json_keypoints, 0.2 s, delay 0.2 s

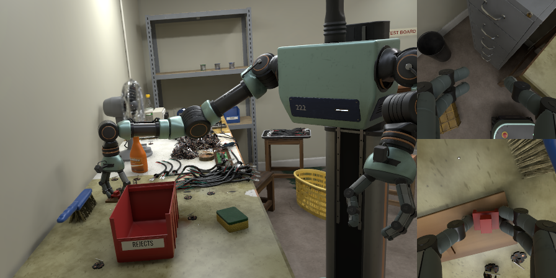R 524 -601 25, 1 0 -100, 38 -92 1, 34, tips 0 -26 145, 12 24 146, -12 26 147. L 496 306 171, 56 -4 -83, -3 -100 3, 47, tips 0 33 145, 12 -31 146, -12 -31 146. Base. Camera 1124 560 502, -66 -71 -23, -72 69 -7
{"right": {"points": [523.5, -600.7, 144.8, 514.0, -576.2, 24.7, 534.7, -626.0, 25.0], "thumb": [0.0, -26.1, 145.1], "index": [11.5, 24.0, 146.4], "middle": [-11.5, 25.9, 146.8]}, "left": {"points": [428.8, 310.9, 270.5, 495.5, 273.1, 172.4, 497.2, 339.6, 170.5], "thumb": [0.0, 32.7, 145.2], "index": [11.5, -31.0, 146.4], "middle": [-11.5, -31.0, 146.4]}, "base": [0.0, 0.0, 0.000]}

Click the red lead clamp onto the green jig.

{"right": {"points": [523.4, -600.8, 144.3, 514.5, -577.4, 24.2, 534.0, -624.4, 24.4], "thumb": [0.0, -24.9, 146.3], "index": [11.5, 22.3, 146.7], "middle": [-11.5, 23.5, 146.9]}, "left": {"points": [428.9, 310.9, 270.4, 495.7, 273.0, 172.4, 497.4, 339.5, 170.5], "thumb": [0.0, 32.6, 145.3], "index": [11.5, -31.4, 146.3], "middle": [-11.5, -31.4, 146.3]}, "base": [0.0, 0.1, 0.000]}
